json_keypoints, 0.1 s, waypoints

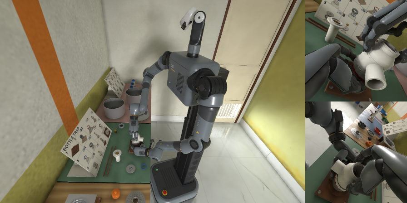R 367 -77 125, -1 0 -100, 34 94 0, 54, tips 16 11 124, 27 82 125, 6 81 125, -13 41 58. L 368 -66 41, 0 -93 -38, -99 -5 12, 35, tips 16 -12 123, 27 -82 125, 6 -45 63, -14 -42 57. Base. Camera 501 663 930, -28 -79 -54, -95 30 4
{"right": {"points": [368.5, -77.0, 245.0, 354.7, -111.7, 125.0, 380.1, -42.0, 124.9], "thumb": [15.7, 10.8, 123.5], "index": [26.7, 82.0, 125.0], "middle": [5.6, 81.0, 124.6], "ring": [-13.4, 41.4, 58.1]}, "left": {"points": [367.6, 45.6, 86.4, 340.3, -66.9, 44.5, 395.1, -64.3, 38.1], "thumb": [16.3, -11.7, 123.4], "index": [26.7, -81.6, 125.0], "middle": [5.6, -45.2, 63.2], "ring": [-13.5, -42.4, 57.1]}, "base": [0.0, 0.0, 0.000]}

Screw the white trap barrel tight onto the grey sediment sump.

{"right": {"points": [366.8, -73.5, 245.1, 342.1, -89.9, 125.0, 391.8, -56.1, 125.2], "thumb": [19.7, 42.8, 117.7], "index": [25.8, 64.5, 122.9], "middle": [5.6, 63.5, 120.6], "ring": [-13.3, 41.9, 57.0]}, "left": {"points": [368.5, 45.5, 86.0, 348.4, -66.7, 43.7, 387.8, -65.1, 39.2], "thumb": [21.3, -44.0, 116.5], "index": [23.7, -49.8, 117.1], "middle": [5.6, -45.2, 63.1], "ring": [-13.3, -42.1, 57.3]}, "base": [0.0, -0.1, 0.001]}
